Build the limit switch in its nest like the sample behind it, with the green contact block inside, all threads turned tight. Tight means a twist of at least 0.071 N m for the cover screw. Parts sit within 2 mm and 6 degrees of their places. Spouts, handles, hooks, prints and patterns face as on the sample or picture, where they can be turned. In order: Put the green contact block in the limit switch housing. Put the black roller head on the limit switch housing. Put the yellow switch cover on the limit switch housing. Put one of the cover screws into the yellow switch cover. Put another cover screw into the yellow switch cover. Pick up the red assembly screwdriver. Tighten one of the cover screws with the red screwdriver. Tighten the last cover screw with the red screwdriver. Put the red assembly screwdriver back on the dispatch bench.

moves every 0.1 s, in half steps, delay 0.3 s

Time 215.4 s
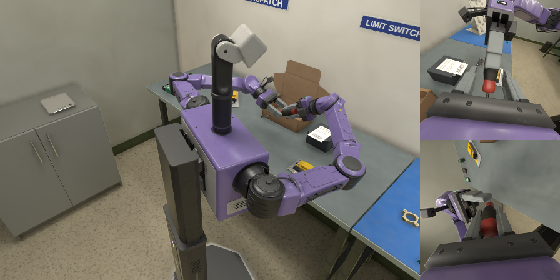C538 R583677526436553556539585464029e603659413 L583678526570534437433500426058e461658567

L500500500500500500460
L500500500500500500460
L500500500500500500468
hold
hold
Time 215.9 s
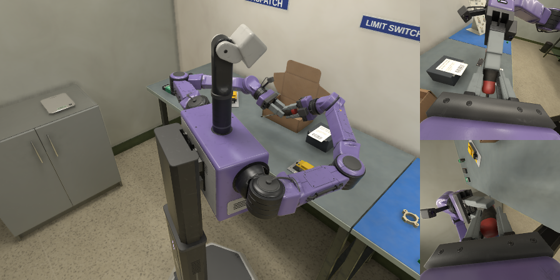C538 R583677526436553556539585464029e603659413 L583678526570534437433500426031e461658567

hold
hold
R500500498500500500529
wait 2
R500500500
R503496497 L500498500
R510490490
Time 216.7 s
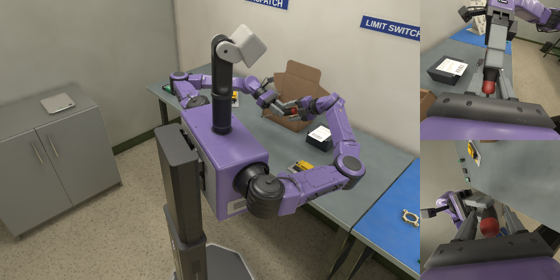C538 R583677526436553556539585464058e603659413 L583678526570534437433500426031e461658567

R518484483
R518482482
R523480478 L496502499500498502500
R528476473 L487508501500494502500
R535470469 L473520510501486506500
R539466463 L455536521500476510500
